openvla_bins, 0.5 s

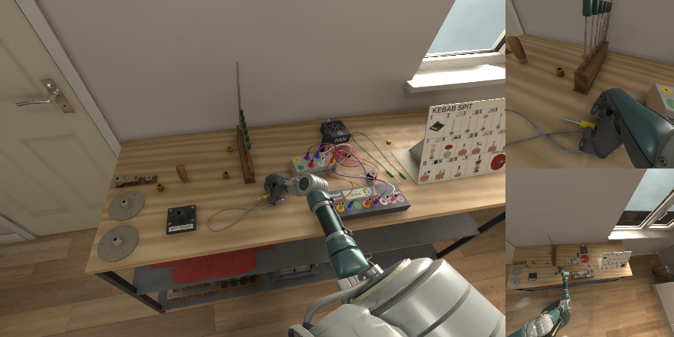R 52 100 879, -50 64 58, -20 -74 65, 15, tips 17 26 107, 17 68 108, 6 44 74, -10 40 66, -21 39 60. Base. Camera 740, 0 -66 -76

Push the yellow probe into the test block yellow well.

126 126 137 129 129 129 42 128 128 128 128 128 128 128 128 128 128 128 128 128 128 128 128 128 128
